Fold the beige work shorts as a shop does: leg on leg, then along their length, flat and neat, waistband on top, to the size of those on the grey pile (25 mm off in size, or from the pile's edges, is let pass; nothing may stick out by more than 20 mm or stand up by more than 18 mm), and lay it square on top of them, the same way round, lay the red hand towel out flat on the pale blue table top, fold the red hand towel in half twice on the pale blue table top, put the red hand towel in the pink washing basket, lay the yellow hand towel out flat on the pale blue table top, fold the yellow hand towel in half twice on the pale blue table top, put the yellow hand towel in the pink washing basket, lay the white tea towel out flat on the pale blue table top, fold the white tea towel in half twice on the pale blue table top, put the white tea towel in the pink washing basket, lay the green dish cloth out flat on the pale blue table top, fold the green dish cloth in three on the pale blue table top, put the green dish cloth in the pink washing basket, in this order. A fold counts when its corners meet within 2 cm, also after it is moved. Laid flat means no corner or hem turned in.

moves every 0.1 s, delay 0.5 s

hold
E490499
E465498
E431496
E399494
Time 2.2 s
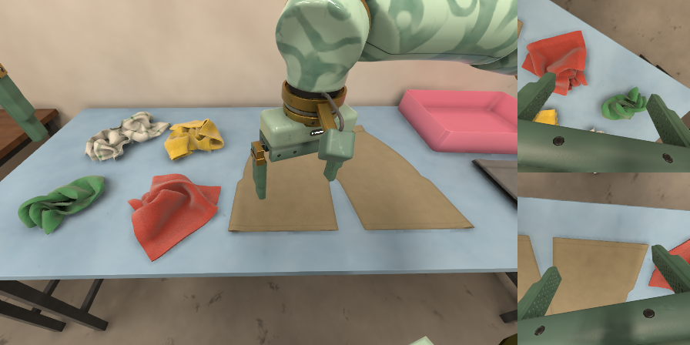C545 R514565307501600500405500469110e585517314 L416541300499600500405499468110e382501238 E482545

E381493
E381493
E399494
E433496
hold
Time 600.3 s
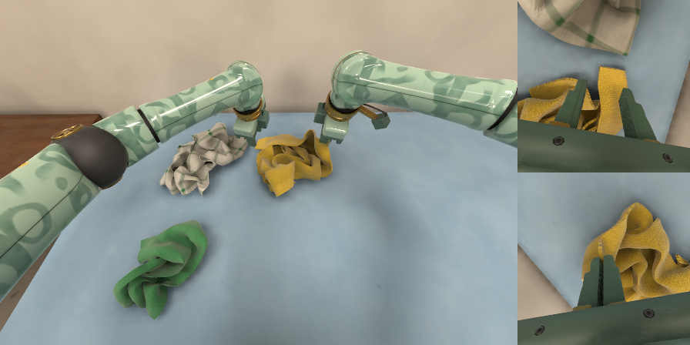C550 R541596360500594535475533409002e597541295 L499608372511593535528463589040e440557303 E500550

L500512502
L500506501
hold
hold
L501501501501500500493
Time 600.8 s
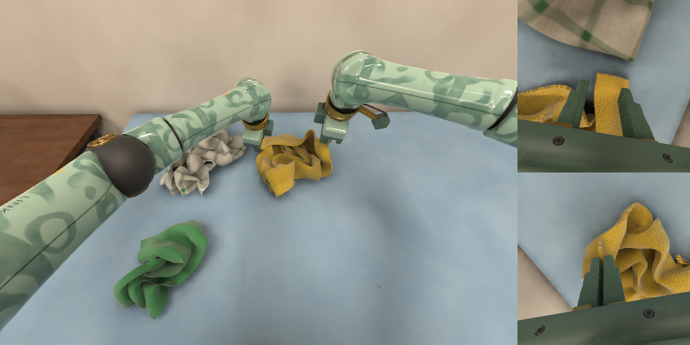C550 R541596360500594534475533409002e597541295 L501618376509593536524463590037e449560301 E500550

L502502503501500500487
L502503504
L502502504500500499494
L501502504
L501501504501500500492
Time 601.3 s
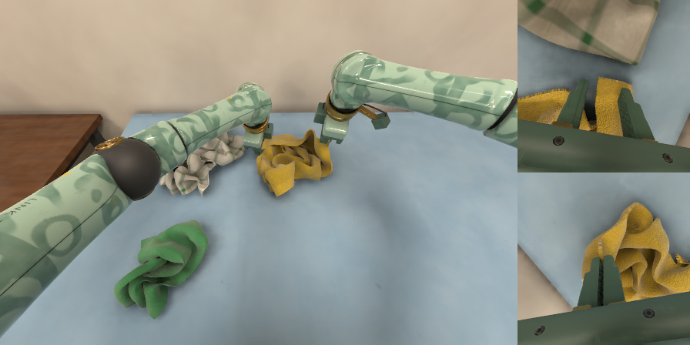C550 R541596360500594535475533409002e597542295 L501620376509593536524463590033e450561301 E500550

L501501504501500500500
L501500504500500500497
L501500503
L501499503501500500497
L501499502
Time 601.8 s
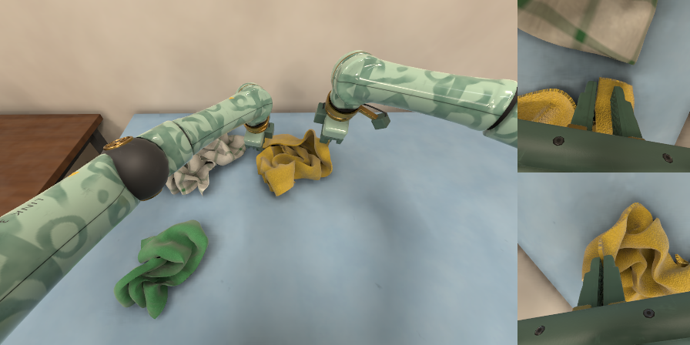C550 R541596360500594535475533409002e597542295 L502621378510593536524463590011e453560301 E500550

L501499500500500500505
hold
L500499500500500500495
hold
hold
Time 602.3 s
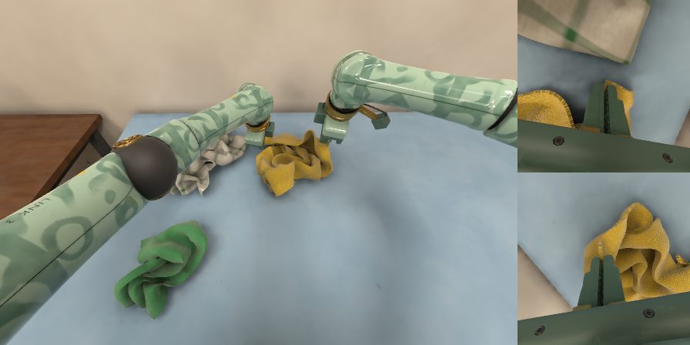C550 R541596360500594534475533409002e597542295 L502621380510593537524462589003e457559300 E500550

L500498499
hold
hold
hold
hold
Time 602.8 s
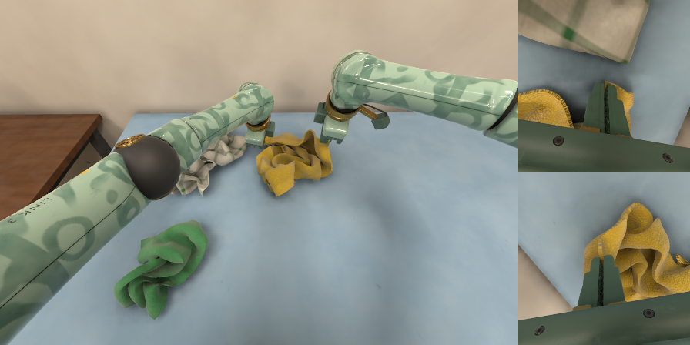C550 R541596360500594535475533409002e597542295 L502621380510593536524462589002e458559300 E500550

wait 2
R501499500501498499500 L499492498501499499500
R503497501502495498500 L499483496503498499500
R505494502504493498500 L498473493504496499500
R506492503505492497500 L498465491505495499500
R508489503505492497500 L498462489505495499500e472489506
R509485503506493497500 L498462488504496499500
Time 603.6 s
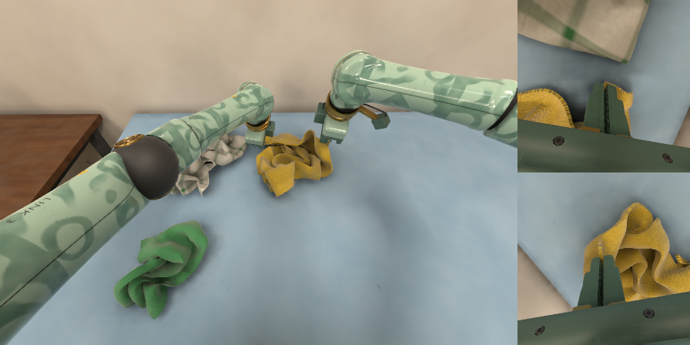C550 R542596360500594535476534409002e597542295 L502619380510592537524462589002e456559300 E500550

R509480503506495497500 L498463488504496499500
R510477504505496497500 L498462487504495500500
R509474504505495497500 L498462487504495500500
R508472503506495498500 L498462488504495500500
R506471502506496498500 L498462489504496500500
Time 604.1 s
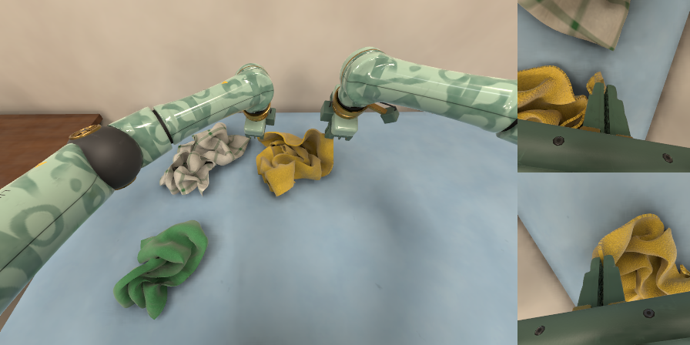C550 R545591361500590543490543410002e602541292 L501602375509589545516454587002e441555303 E500550

R505470501506497498500 L498461490504496499500
R503469500506499499500 L497461491505497499500
R503467500506500500500 L497461491506497500500
R502465499506500500500 L497461491506497500500
R503463498507500500500 L497461492506497500500
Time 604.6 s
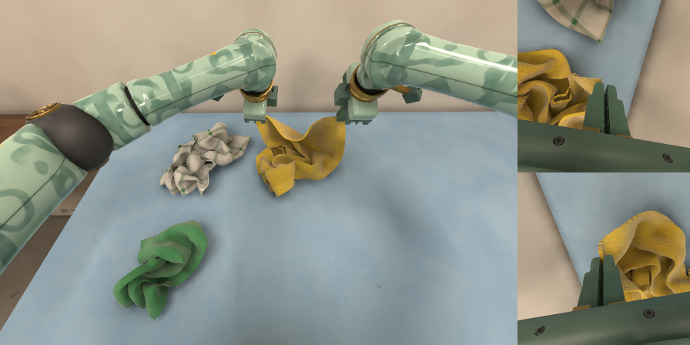C550 R550578363500585552499552415002e606536290 L500583368505585553508447584002e434547304 E500550

R502462498507500500500 L496460493507498500500
R502461498506500500500 L497460494507498500500
R501460498506500500500 L497460494506497500500
R501460499507500500500 L497460495506497500500
R501461499507500500500 L497460496507498500500
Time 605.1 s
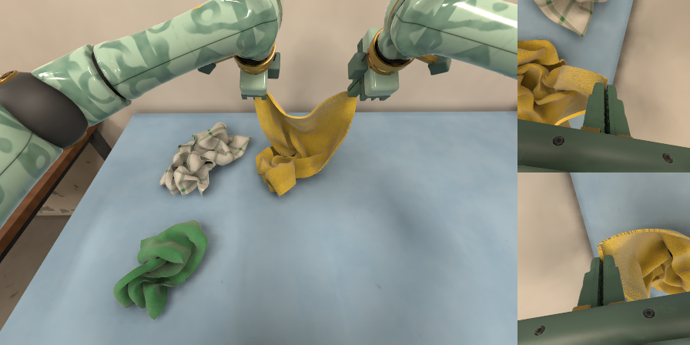C550 R551560363500579561500561421002e609530287 L498562364503579561503438579002e431537305 E500550

R500461499508500500500 L497460498508499500500
R499461499508500500500 L497460499508500500500
R499460500508500500500 L497460499508500500500
R500460500508500500500 L497460499508500500500
R500460500508500500500 L497459499508500500500
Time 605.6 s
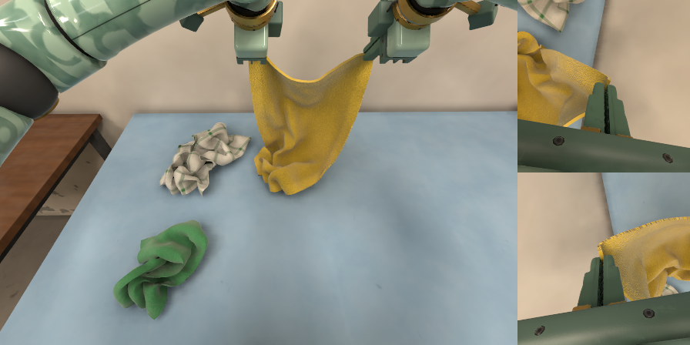C550 R552540362500571570500570429002e609522285 L497541362500571571500429571002e430525303 E500550

R500459500509500500500 L498459499508500500500
R500459499509500500500 L498459499508500500500
R500459499508500500500 L497459499509500499500
R500459500508500500500 L497461499509500500500
R500467500507500500500 L498468500507500500500
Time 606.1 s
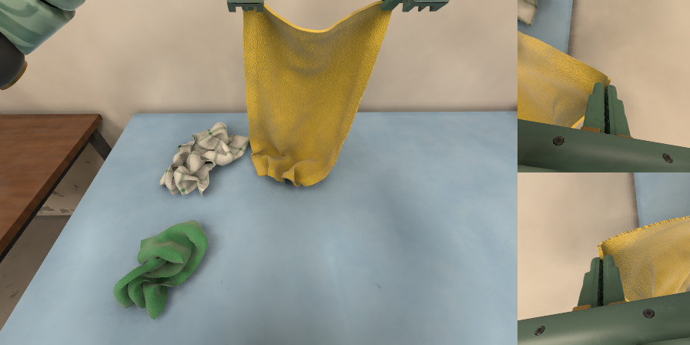C550 R552519362500561579500579439002e608515284 L495520361500560580500420560002e430515301 E500550

R500476500505500500500 L499476500505500500500
R500487500 L500487499
hold
R500499499501500500500
hold
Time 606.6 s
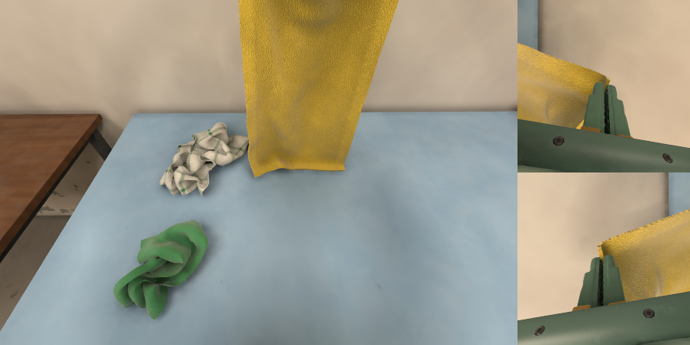C550 R552498362499549587500587451002e605509283 L494500362500549587500413549002e432507298 E500550

hold
hold
hold
hold
hold
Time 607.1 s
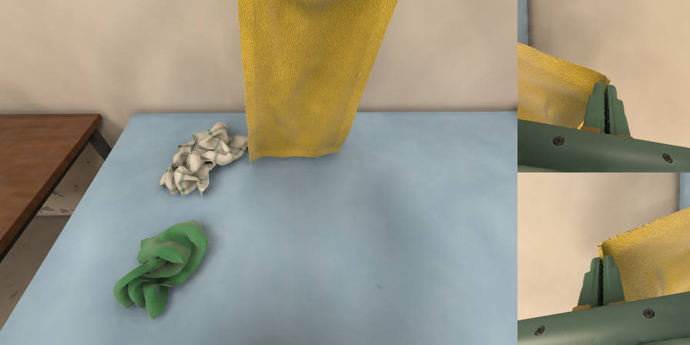C550 R552495362499547588500588453002e605508283 L494497361500547588500412547002e432506298 E500550

hold
hold
hold
hold
hold
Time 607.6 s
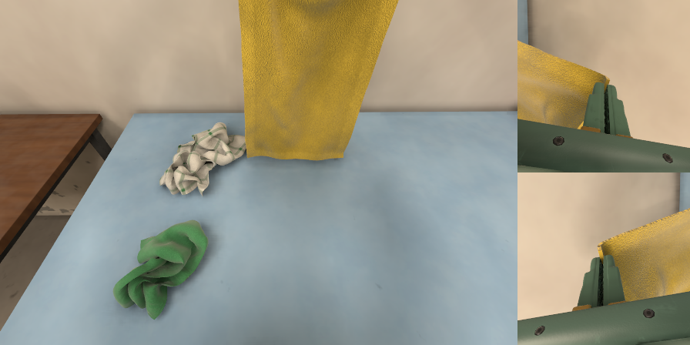C550 R552495362499547588500588453002e605508283 L494497361500547588500412547002e432506298 E500550

hold
hold
hold
hold
hold
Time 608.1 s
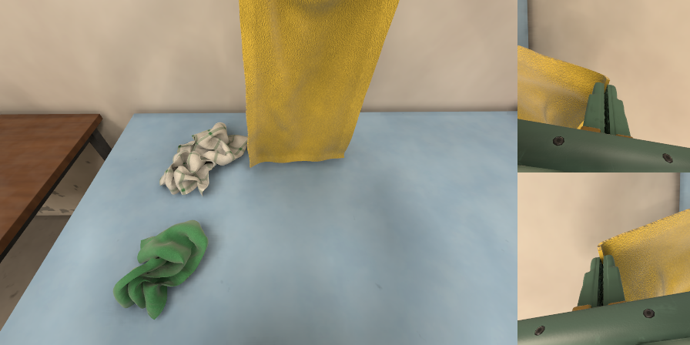C550 R552495362499547588500588453002e605508283 L494497361500547588500412547002e432506298 E500550

hold
hold
hold
B499498500
B498494500
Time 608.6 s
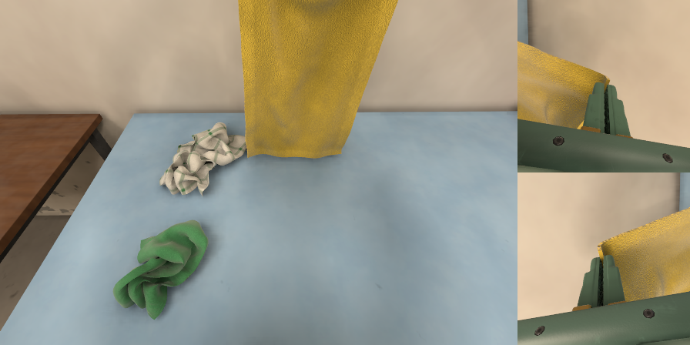C550 R552495362499547588500588453002e605508283 L494497361500547588500412547002e432506298 E500550

B497490500
B496486500
B495482500
B493477500
B492473500
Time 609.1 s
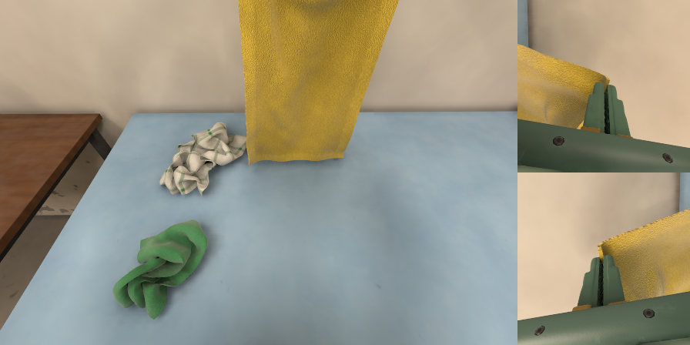C550 R552495362499547588500588453002e605508283 L494497361500547588500412547002e433506298 E500550

B490469500
B489466500
R500499499 L500499499 B488463500
B488460500
B487457500
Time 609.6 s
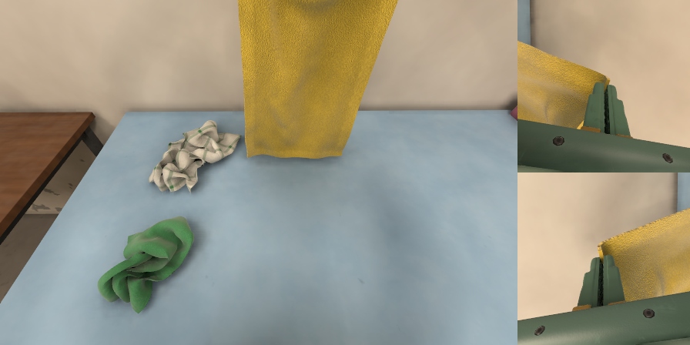C550 R552495362499547588500588453002e605508283 L494497361500547588500412547002e432506298 E500550

B486454500
B485452500
B485450500
B484448500
B484447500
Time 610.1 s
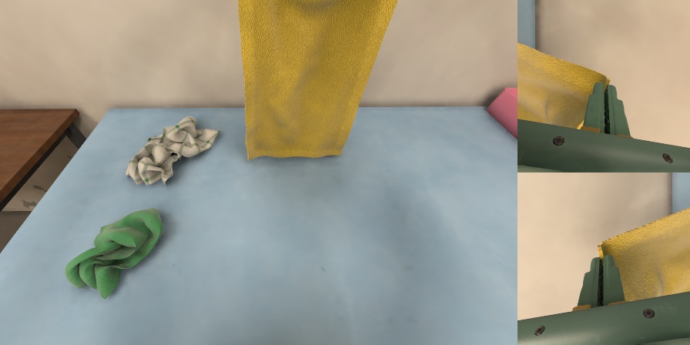C550 R552495362499547588500588453002e605508283 L494497361500547588500412547002e432506298 E500550

B483446500
B483446499
B483446499
B484446500
B484446500
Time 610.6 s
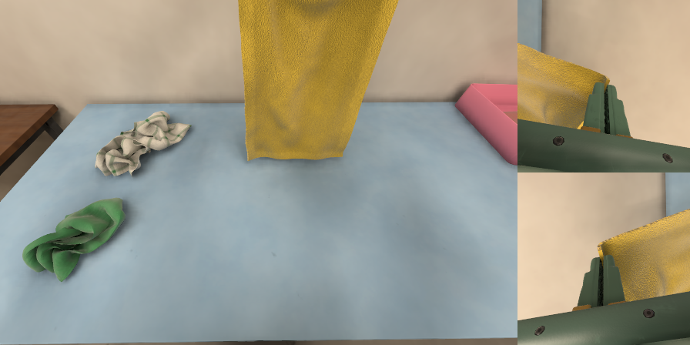C550 R552495362499547588500588453002e602508284 L494497361500547588500412547002e429506299 E500550

B484447500
B484449500
B485451500
B485453500
B486455500
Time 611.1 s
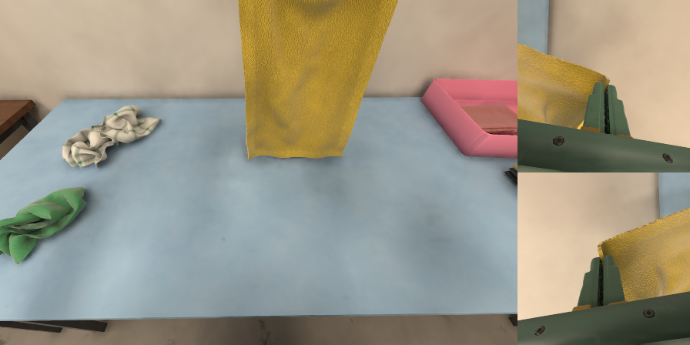C550 R552495362499547588500588453002e602508284 L494497361500547588500412547002e429506299 E500550

B487457500
B488459500
B489463500
B490467500
B490470500
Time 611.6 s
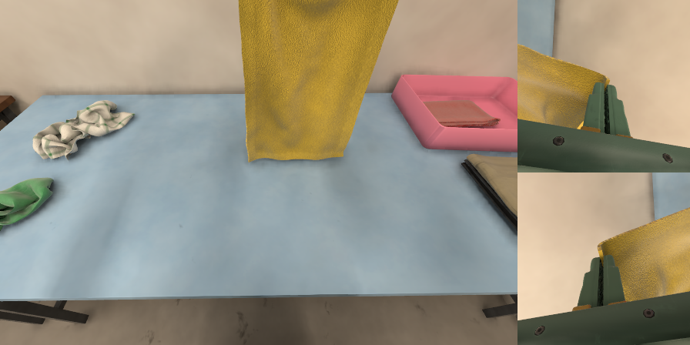C550 R552495362499547588500588453002e605508283 L494497361500547588500412547002e432506298 E500550

B491474500
B493478500
B495482500
B496486500
B497491500
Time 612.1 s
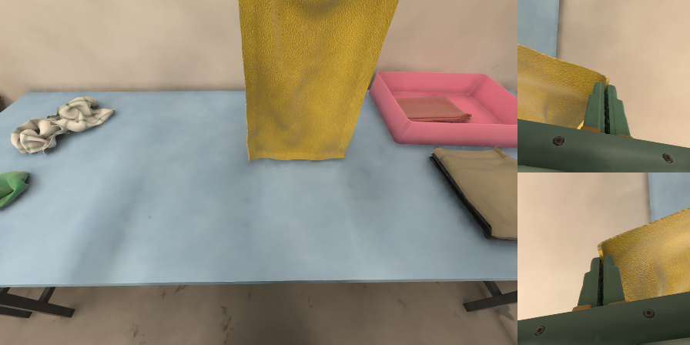C550 R552495362499547588500588453002e605508283 L494497361500547588500412547002e432506298 E500550

B499495500
hold
hold
hold
hold
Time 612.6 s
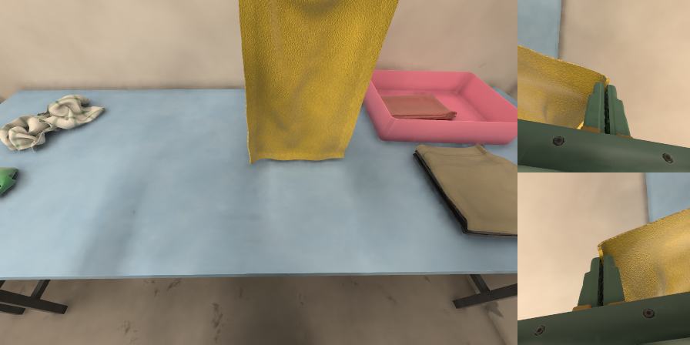C550 R552495362499547588500588453002e604508283 L494497361500547588500412547002e432506298 E500550

hold
hold
hold
hold
R499499500 L499499500
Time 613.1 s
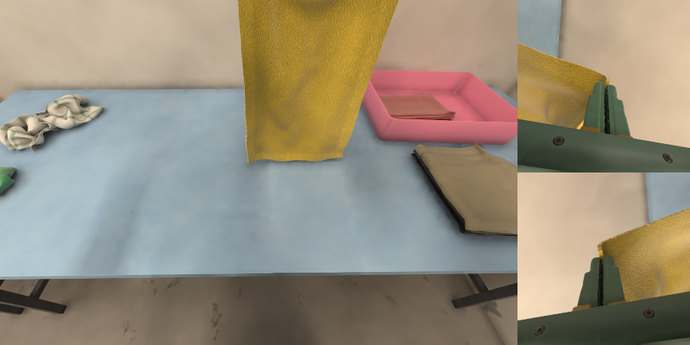C550 R552495362499547588500588453002e605508283 L494497361500547588500412547002e432506298 E500550

R497499505501500500500 L496498505501500500500
R494499511502500500500 L493497512502500500500
R490499519504500500500 L488497520504500500500
R487499525505500500500 L485497525505500500500
R486500528506500500500 L484496527505500500500
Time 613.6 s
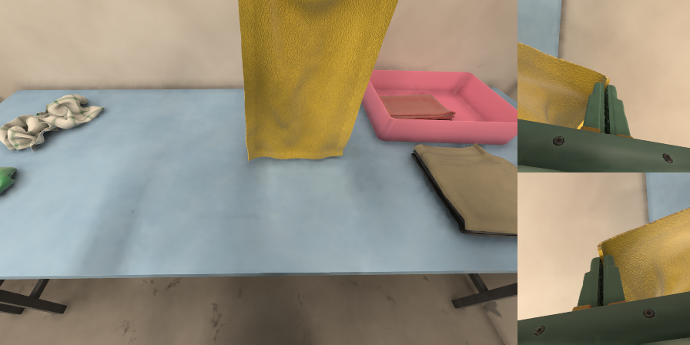C550 R552495363499547588500588453002e605508283 L494497362500547588500412547002e432506298 E500550

R486499527506500500500 L484496528505500500500
R487499527506500500500 L485496528506500500500
R488499528506500500500 L486497528506500499500
R488500528506500500500 L487498528506500499500
R489500528506500499500 L487498529506500500500
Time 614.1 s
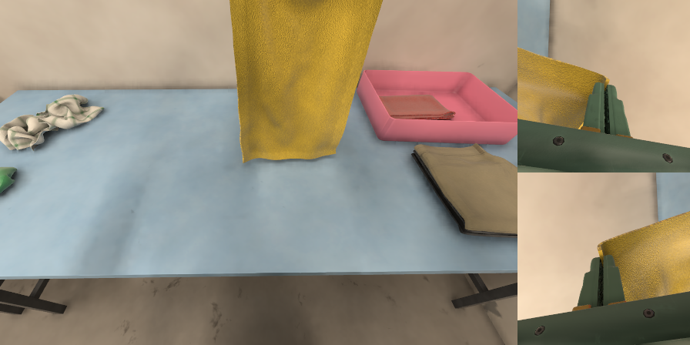C550 R547495373499542591500591458002e598510289 L488495372500542591500409542002e430510299 E500550

R490500528506500499500 L488497528506500500500
R491500528506500500500 L489498528506500500500
R491500529508500500500 L490499529507500500500
R491501529509500500500 L490499529508500500500
R491501529509500500500 L490500529509500500500
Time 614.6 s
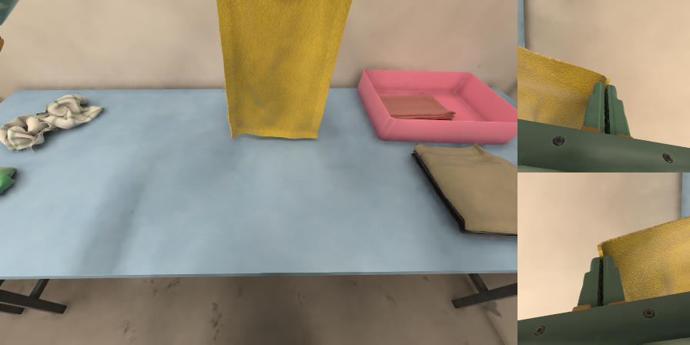C550 R541495389500533594500594467002e588513295 L481494388500533594500406533002e430513300 E500550

R492501530509500500500 L490501529510500500500
R493502530510500500500 L491502529510500500500
R494502529510500500500 L492503529509500500500
R495501523508499500500 L495502523507500500500
R497500516505500499500 L496501516505500499500
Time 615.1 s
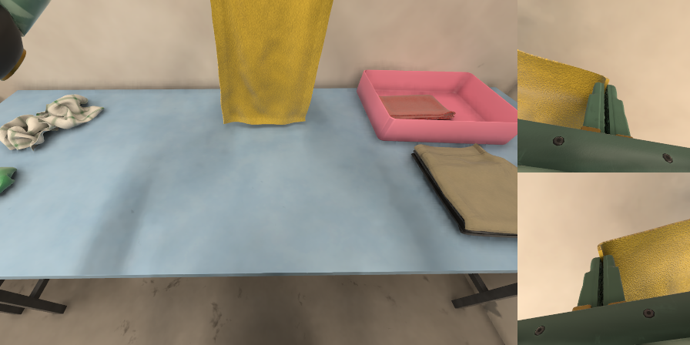C550 R536496405500521598500598479002e576516300 L475494404500521598500402521002e433515301 E500550

R499499507503500500500 L498499507503500499500
R499498501502500500500
L501499499501500500500
hold
hold
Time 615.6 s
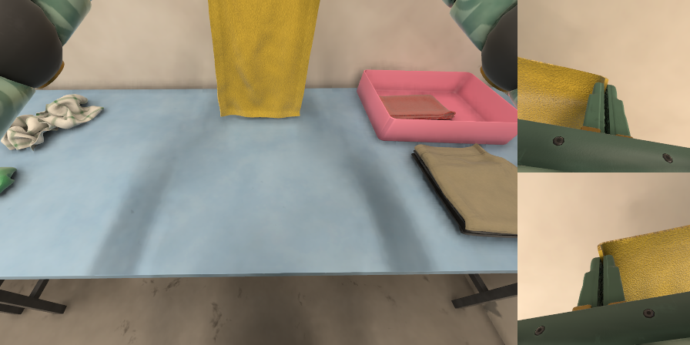C550 R533497419500508600500600492002e562518302 L471496418500508600500400508002e442517302 E500550

hold
L500498499
hold
R500498499
hold
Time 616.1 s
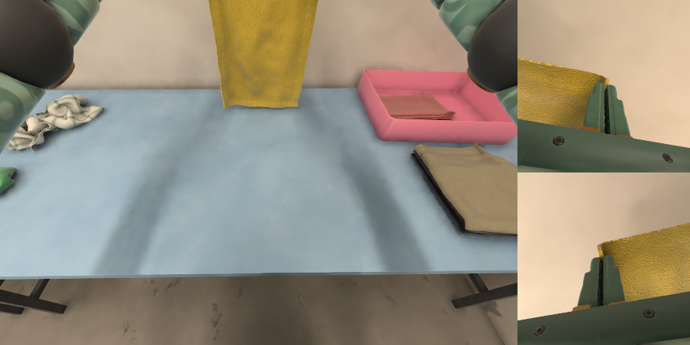C550 R533497419500507600500600493002e561518302 L471496419500507600500400507002e443517302 E500550

hold
hold
hold
hold
hold
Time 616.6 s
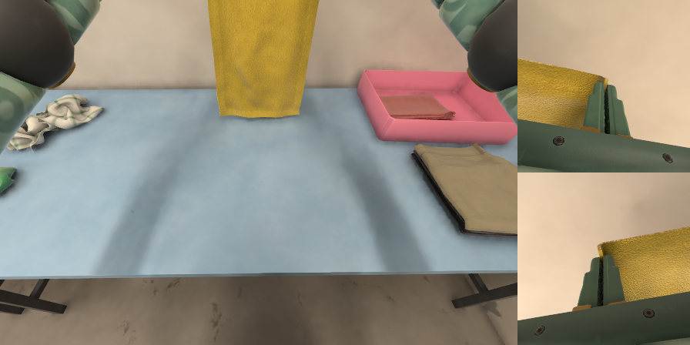C550 R533497419500507600500600493002e561518302 L471496419500507600500400507002e443517302 E500550

hold
hold
hold
R500503494499500500500 L500503493499500500500
R501507487497500500500 L500508486497500500500
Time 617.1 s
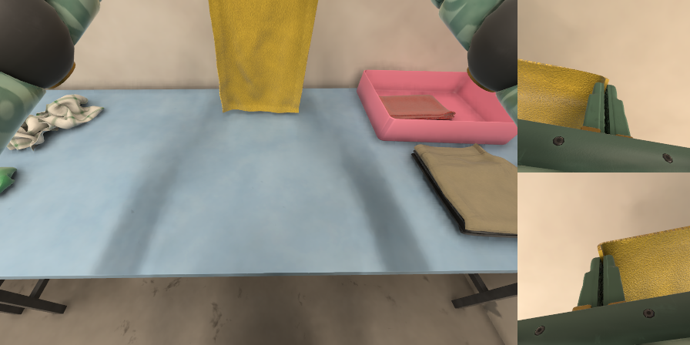C550 R533497419500507600500600493002e561518302 L471496419500507600500400507002e443517302 E500550

R501512480496500500500e530504498 L500513479496500500500e467508503
R501516474495500501500 L501516473495500500500
R501519472494500500500 L501519470494500500500
R500520473494500500500 L501520471494500500500
R500521473494500500500 L501521473494500500500
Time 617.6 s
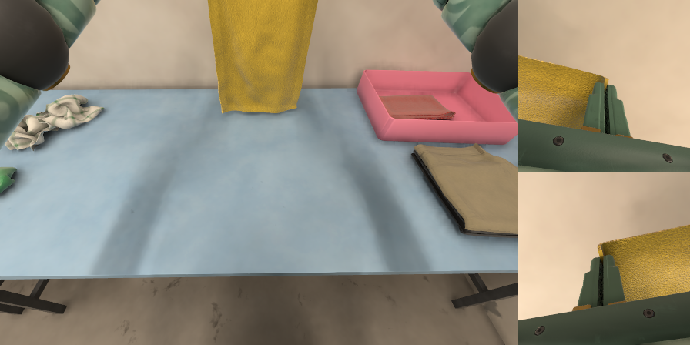C550 R533498418500508600500600492002e563518303 L471497417500508600500400508002e441517302 E500550

R500521473494500500500 L501521473494500500500
R501522473494500500500 L501522472494500500500
R500522473494500500500 L501522472494500500500
R500523474494500500500e517504494 L500523473494500500500
R500523474494500500500 L500523474494500500500
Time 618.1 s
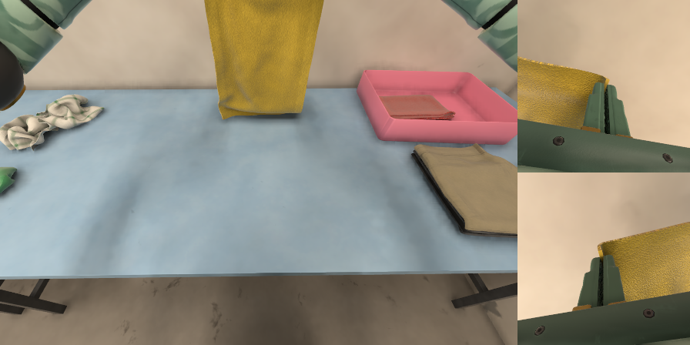C550 R533508405500518598500598482002e578522301 L471507403500518598500402518002e424524302 E500550

R500522474494500500500 L501523474494500500500e489506497
R500523474494500500500 L501524474494500500500e488505496
R500524475494500500500 L501525474494500500500e490507497
R500525475493500500500 L501525475493500500500
R500524476493501500500 L501525475493500500500
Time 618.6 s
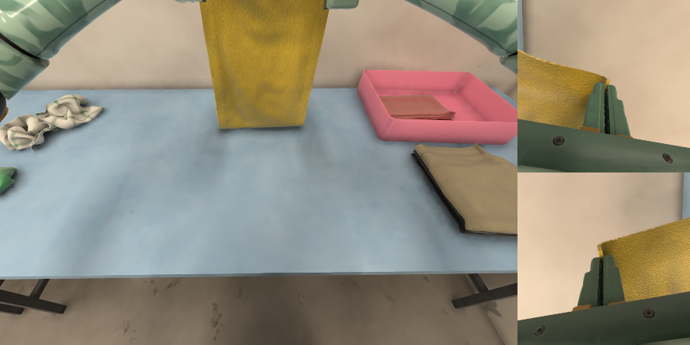C550 R533521389499528596500596472002e590527298 L471520388500528596500404528002e413531300 E500550

R500524476494501500500 L501525475493500500500
R500525475494500500500 L500525475494500501500
R500525475493500500500 L501526476494500500500
R500525476493500500500 L501526476493499500500
R499525476493500500500 L500526475493499500500
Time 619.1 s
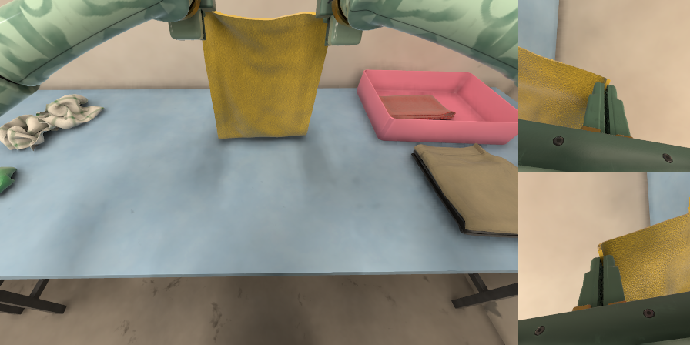C550 R533534376500539592500592461002e596530295 L472533374500538592499408538002e407535298 E500550

R500525476494500500500 L501526476493500500500
R500525476494500500500 L501526476494500500500
R500526477494500500500 L500526476494500500500
R500526477493500500500 L500525476494500500500
R500525477493500500500 L501526477493500500500
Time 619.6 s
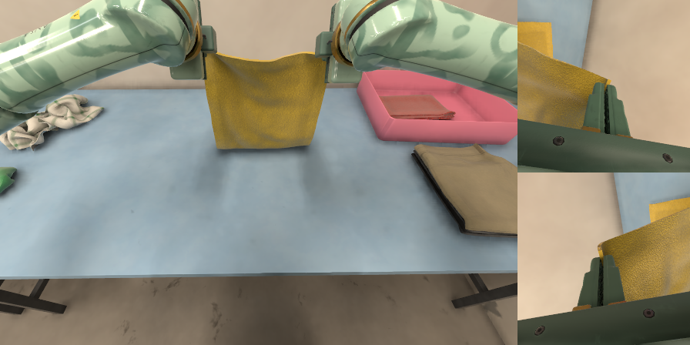C550 R533548363500549587500587451002e600534293 L472547361499548588499412548002e404540297 E500550

R500525476494500500500e504503497 L501526477493500500500
R500526476494500500500 L500526477494500500500
R500525477494500500500 L500526476494500500500
R500526477494500500500 L500526476494500500500
R499526477494500500500 L501526477494500500500
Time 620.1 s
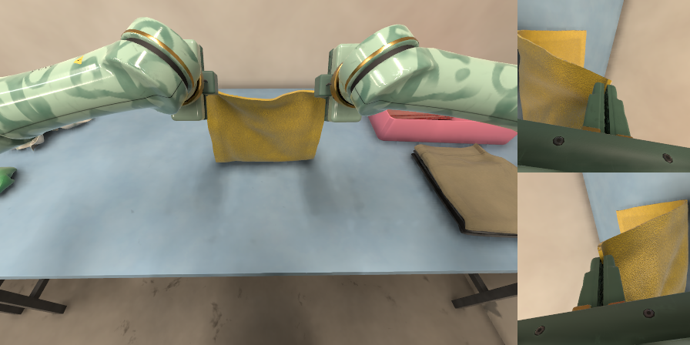C550 R533562351499558581500581442002e603538292 L472561349500558582499418558002e401544296 E500550

R499526477494500500500 L501527478494500500500
R499526478494500500500 L500527478494500500500
R500527478494500500500 L500527477494500501500
R500526478494500500500 L501527477494500501500
R500526477494500500500 L501527477494500500500
